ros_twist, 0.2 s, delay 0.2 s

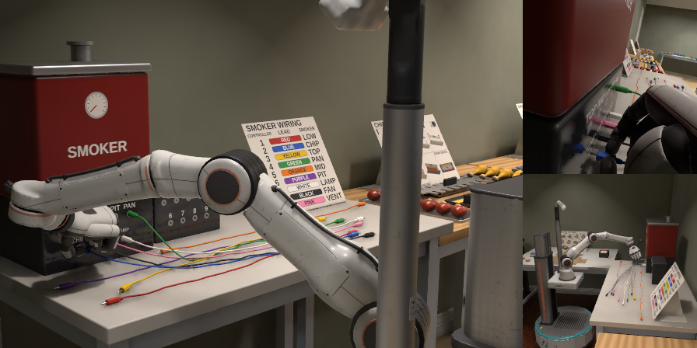R 809 126 42, 48 -25 -84, 0 -96 29, 0, tips 25 52 154, 26 79 157, 9 64 91, -14 60 81, -31 59 74. Base. Camera -614 939 522, 71 -68 -18, -69 -72 0

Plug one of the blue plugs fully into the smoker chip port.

twist: {linear: {x: 0.015, y: 0.003, z: -0.002}, angular: {x: 0.00, y: 0.00, z: 0.00}}
gripper: {position: 0.000}
thumb: {thumb_x: 0.002, thumb_y: 0.013, thumb_z: -0.005}
index: {index_x: 0.002, index_y: -0.016, index_z: -0.006}
middle: {middle_x: 0.000, middle_y: 0.000, middle_z: 0.000}
ring: {ring_x: 0.000, ring_y: 0.000, ring_z: 0.000}
little: {little_x: -0.001, little_y: 0.005, little_z: -0.001}
cmd_vel: {linear: {x: 0.000, y: 0.000}, angular: {z: 0.00}}
